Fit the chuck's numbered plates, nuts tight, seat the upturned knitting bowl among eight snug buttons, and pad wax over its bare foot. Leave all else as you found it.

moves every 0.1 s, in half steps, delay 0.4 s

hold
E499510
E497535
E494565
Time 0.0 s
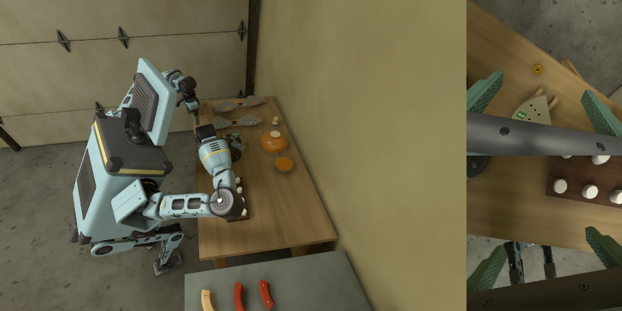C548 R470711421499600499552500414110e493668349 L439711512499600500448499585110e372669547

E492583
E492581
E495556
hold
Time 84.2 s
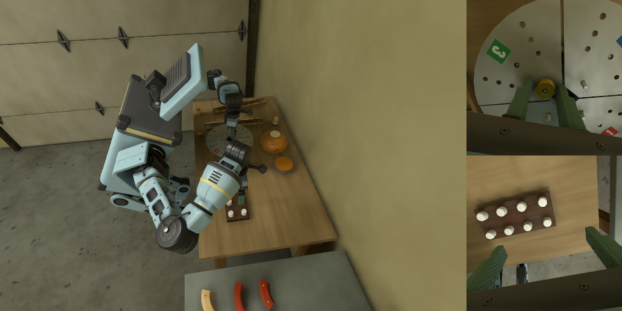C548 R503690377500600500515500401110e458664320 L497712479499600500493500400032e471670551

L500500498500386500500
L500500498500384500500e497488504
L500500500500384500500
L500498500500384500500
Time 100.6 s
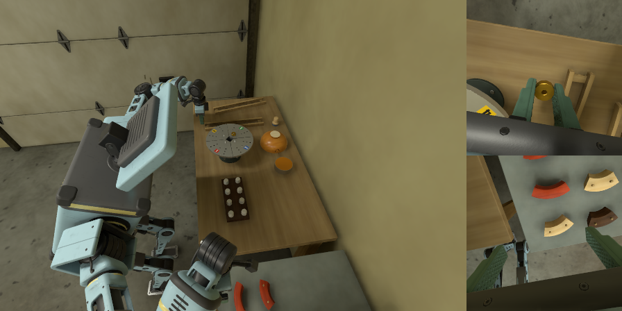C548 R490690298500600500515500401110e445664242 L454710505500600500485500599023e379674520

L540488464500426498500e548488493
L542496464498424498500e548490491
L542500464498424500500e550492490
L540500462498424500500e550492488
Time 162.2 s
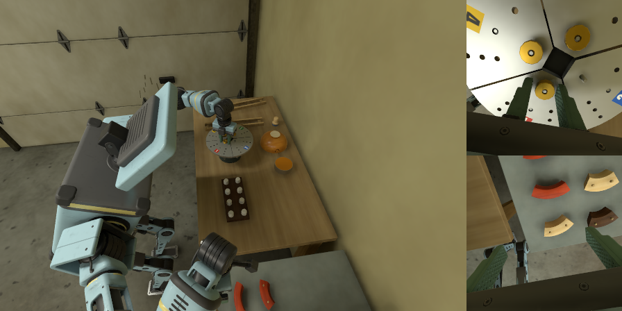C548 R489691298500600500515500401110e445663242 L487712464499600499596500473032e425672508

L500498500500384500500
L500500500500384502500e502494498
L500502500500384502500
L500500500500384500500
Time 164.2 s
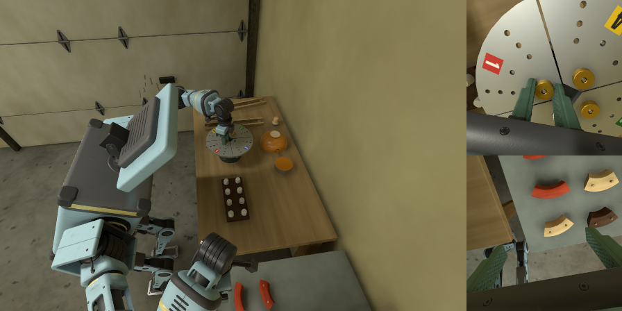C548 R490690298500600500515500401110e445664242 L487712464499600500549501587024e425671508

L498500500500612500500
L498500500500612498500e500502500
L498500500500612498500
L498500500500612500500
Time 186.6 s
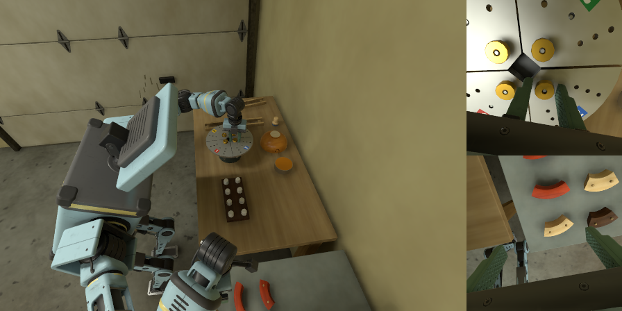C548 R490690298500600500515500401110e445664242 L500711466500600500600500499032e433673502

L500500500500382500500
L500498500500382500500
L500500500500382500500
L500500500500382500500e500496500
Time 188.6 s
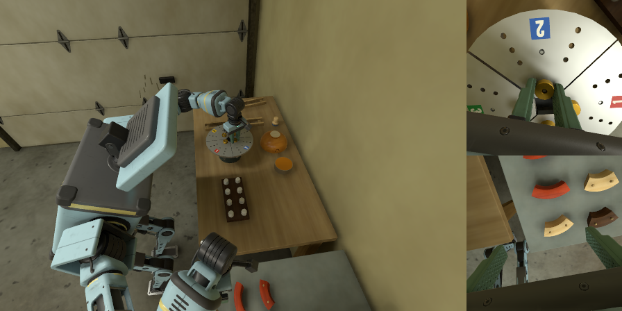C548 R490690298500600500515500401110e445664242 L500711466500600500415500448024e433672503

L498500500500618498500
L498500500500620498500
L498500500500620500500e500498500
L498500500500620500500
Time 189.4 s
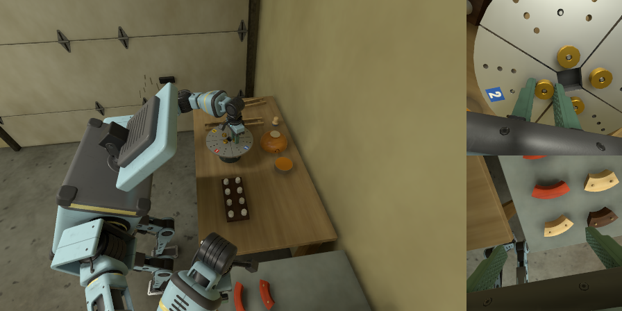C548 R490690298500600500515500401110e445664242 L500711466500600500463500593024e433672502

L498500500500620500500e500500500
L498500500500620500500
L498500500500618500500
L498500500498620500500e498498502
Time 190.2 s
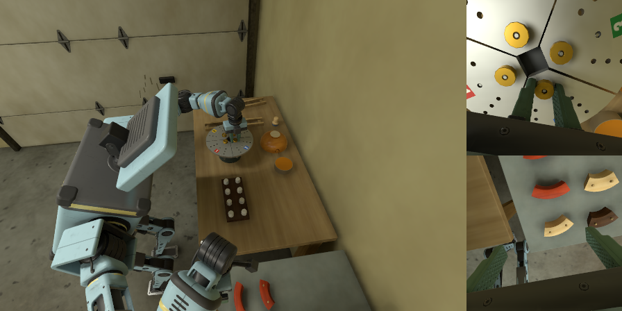C548 R490690298500600500515500401110e445664242 L500711466499600500598501519024e434673502

L498500500500618500500
L498500500500620500500
L498500500500620500500e500500500
L498500500498612500500
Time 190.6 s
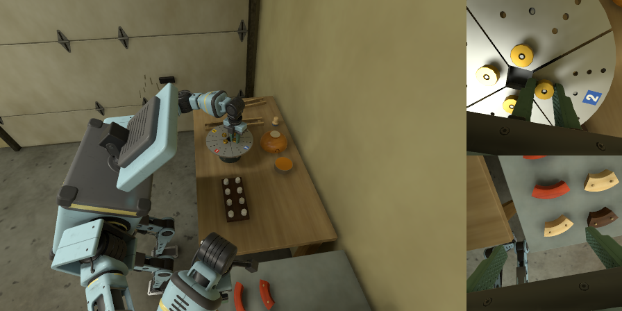C548 R490690298500600500515500401110e445664242 L500712466499600500576500435024e433673502

L498500500498570500500
hold
hold
hold
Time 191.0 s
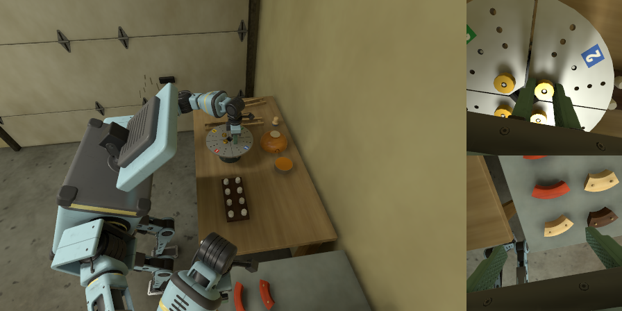C548 R490690299500600500515500401110e445664242 L500712466499600500498500400024e434673502

L498500500500502500510
L498500500500496500508
L500500500498454500500
L500500500498408500500e498496502
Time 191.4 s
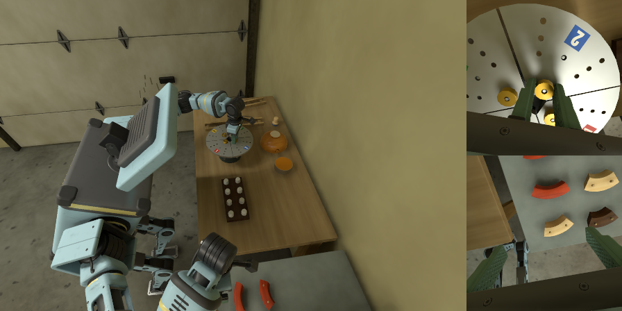C548 R490690298500600500515500401110e445664242 L500712466499600500468500405024e433674502

L500500500500388500500
L500498500500384500500
L500500500500382502500e500498500
L500500500500382502500
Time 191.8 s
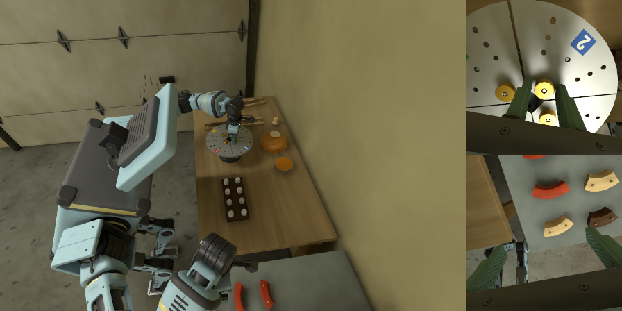C548 R489690298500600500515500401110e445664242 L500712466499600500491499400032e433674502

L502500500500382500500
L500500500500382500500e500498500
L500500500500384502500
L500500500500382502500
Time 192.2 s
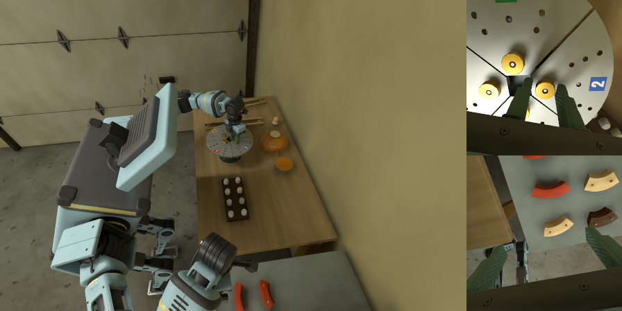C548 R489690298500600500515500401110e445664242 L500712466499600499570500429032e433673502

L500502500500382502500e498496502
L500500500500382500500
L500498500502382500500
L500500500500382502500
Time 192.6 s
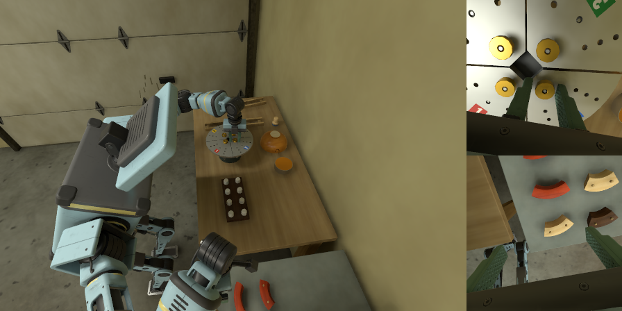C548 R489690298500600500515500401110e445664242 L500711466499600499600501509032e433673502

L500500500500382502500e502496498
L500500500500382500500
L500500500500382500500
L500502500500382500500e500498500
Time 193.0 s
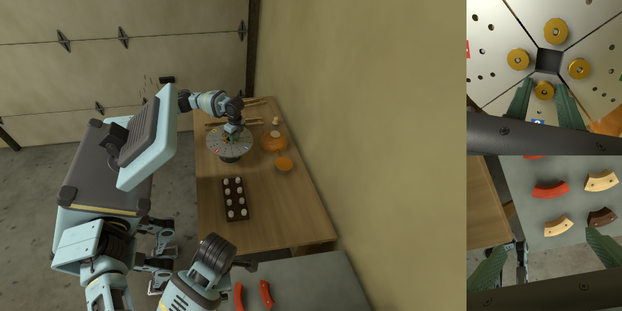C548 R489690298500600500515500401110e445664242 L500711466500600500556500583032e433673503

L500500500500384500500
L500498500500384500500
L500500500500382502500e502496498
L500500500498382502500
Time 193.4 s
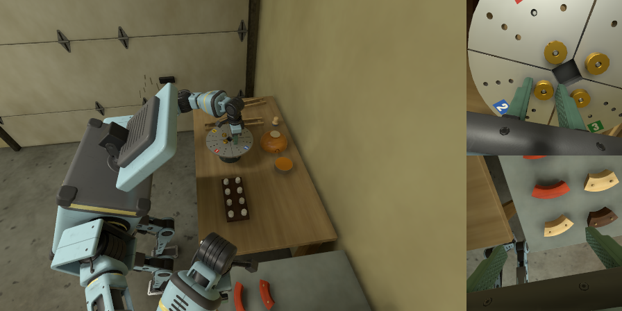C548 R489690298500600500515500401110e445664242 L500712466500600499471500596032e433673503

L500500500500382500500
L500500500500382500500e500496500
L500500498500382500500
L500500500500390500467
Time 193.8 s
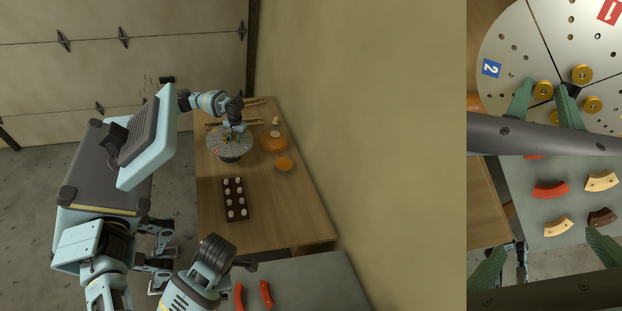C548 R489690298500600500515500401110e445664242 L500712466499600500408500539032e433672502

L500500500500428500500
L500500500500480500500
L498500500500542500500
L498500500500592500500e498496502
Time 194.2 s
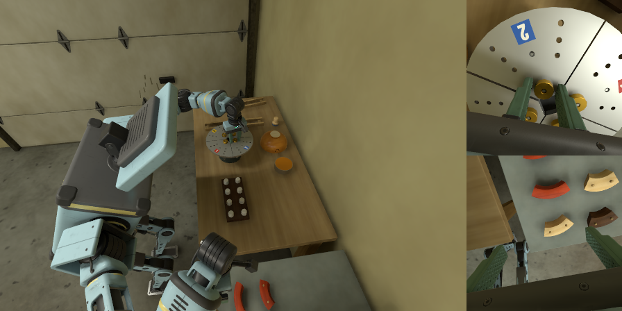C548 R489690298500600500515500401110e445664242 L500711466500600500411500454032e433672503

L498500500500614500500
L498500500500620500500
L498500500500620500500
L498500500500620500500e500500500
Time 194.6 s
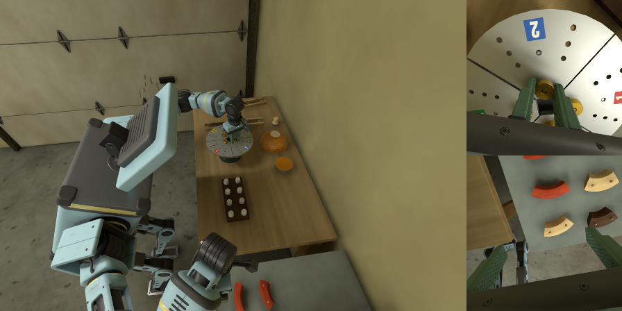C548 R490690298500600500515500401110e445664242 L500712466500600500410500456024e433672503

L498500500500620498500
L498500500500620498500e498496502
L498500500500620500500
L498500500500620500500
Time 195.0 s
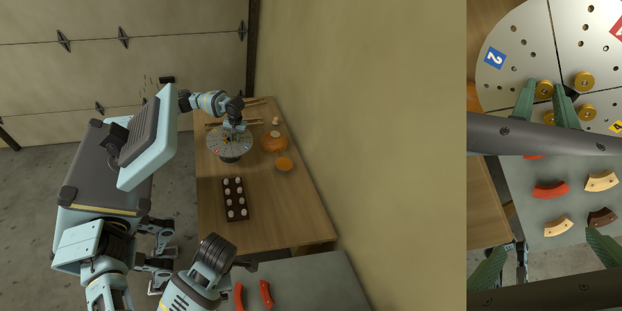C548 R490690298500600500515500401110e445664242 L500712466499600500409500541024e433673502

L498500500500620500500
L498500500500620500500e500498500
L498500500500620500500
L498500500500620500500
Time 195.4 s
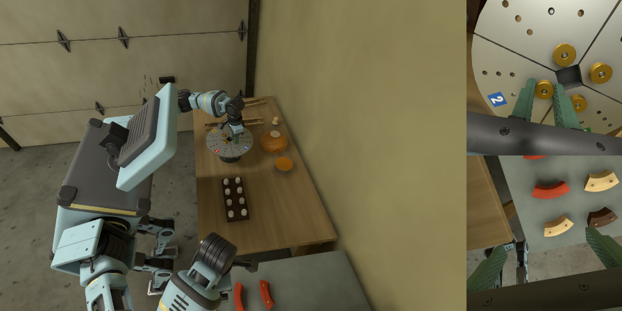C548 R490690298500600500515500401110e445664242 L500712466500600500474500596024e433672502

L498500500498620500500e498500502
L498500500498620500500
L498500500500620500500
L498500500500620498500
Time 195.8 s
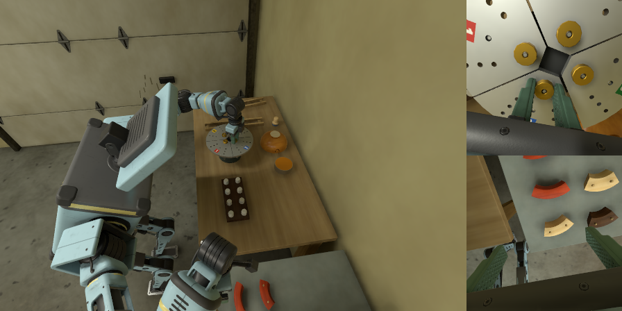C548 R490690298500600500515500401110e445664242 L500712466499600500558501582024e433673502

L498500500500618498500e495498503
L498500500500620500500
L498500500500620500500
L498500500500620498500e498498502
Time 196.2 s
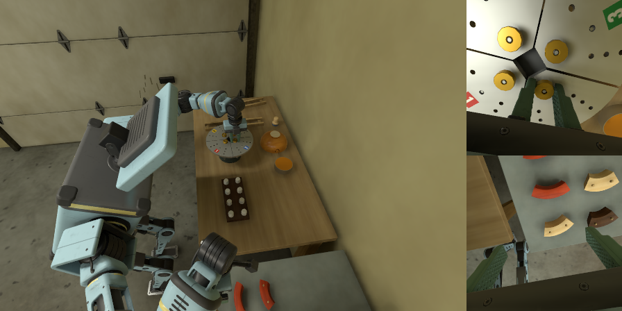C548 R490690298500600500515500401110e445664242 L500712466499600500600501507024e433673502

L498500500500620498500
L498500500498620500500
L498500500500620500500
L498500500500612500500e498498502
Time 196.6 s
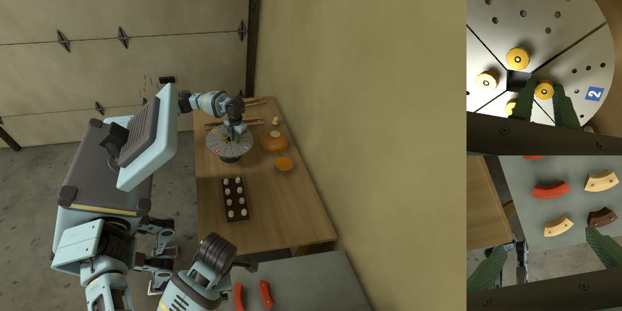C548 R490690298500600500515500401110e445664242 L500712466499600500569500428024e434673502

L498500500500570500500
L498500500500526500500
hold
hold
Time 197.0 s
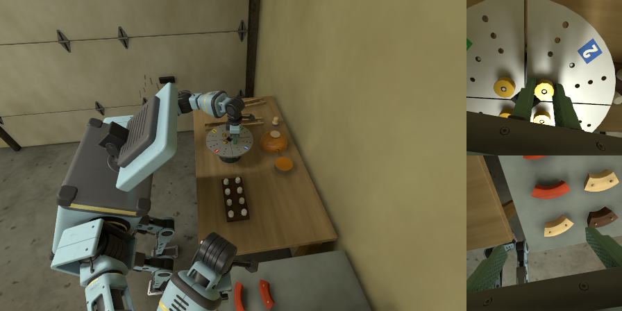C548 R490690298500600500515500401110e445664242 L500712466500600500488500401024e433674502

L498500500500504500510
L498500500500498500508
L498500500500456500500
L500500500500410500500
L500500500500390500500e500496500
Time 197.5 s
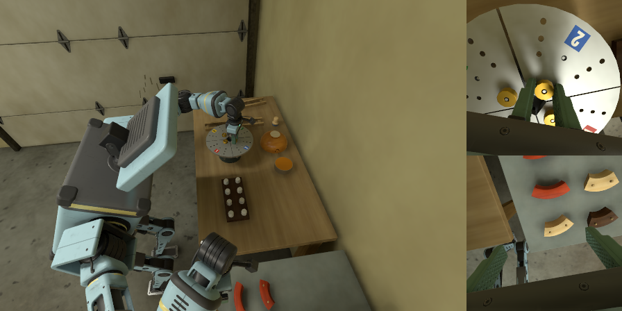C548 R490690298500600500515500401110e445664242 L500712466500600500468500405024e433673502

L500500500500384500500
L500498500498384500500
L500500500498384502500e500498500
L500500500500384502500
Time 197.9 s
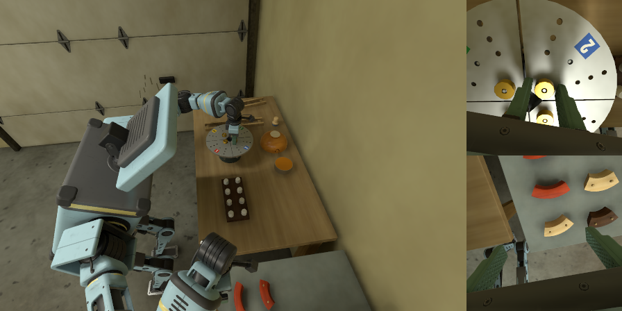C548 R489690298500600500515500401110e445664242 L500712466500600500500500400032e433674502

L502500500502384500500
L500502500500386500500e498498502
L500500500500384502500
L500498500500384502500
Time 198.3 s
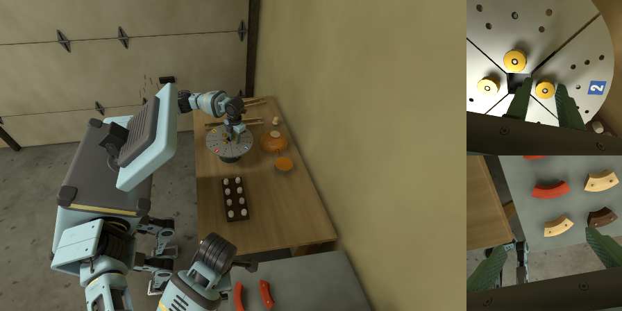C548 R489690298500600500515500401110e445664242 L500712466499600499576500435032e433673503

L500500500500384500500
L500500500500384500500e495496503
L500500500500384500500
L500500500500384502500
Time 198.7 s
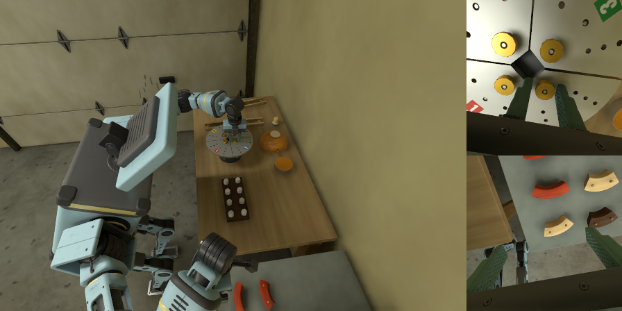C548 R489690298500600500515500401110e445664242 L500712466499600499599501517032e433673502

L500500500500384502500e502498498
L500500500500384500500
L500500500500384500500
L500500500500384500500e500496500
